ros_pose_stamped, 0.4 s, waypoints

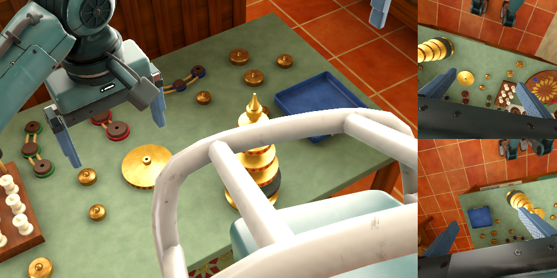R 350 -428 481, 0 0 -100, 0 100 0, 110. L 417 4 417, 0 0 -100, 0 100 0, 110. Base. Camera -1 99 891, 56 -31 -77, -53 -85 -5
right_pose: {position: {x: 0.3498, y: -0.4282, z: 0.4809}, orientation: {x: 0.000, y: -1.000, z: 0.000, w: 0.000}}
right_gripper: {position: 0.1100}
left_pose: {position: {x: 0.4166, y: 0.0044, z: 0.4172}, orientation: {x: 0.000, y: -1.000, z: 0.000, w: 0.000}}
left_gripper: {position: 0.1100}
base: {forward: 0.0000, left: 0.0000, turn_left: 0.000}

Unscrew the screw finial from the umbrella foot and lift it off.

right_pose: {position: {x: 0.3496, y: -0.4286, z: 0.4809}, orientation: {x: 0.000, y: -1.000, z: 0.000, w: 0.000}}
left_pose: {position: {x: 0.4164, y: 0.0040, z: 0.4173}, orientation: {x: 0.000, y: -1.000, z: 0.000, w: 0.000}}
base: {forward: -0.0033, left: -0.0393, turn_left: 0.045}
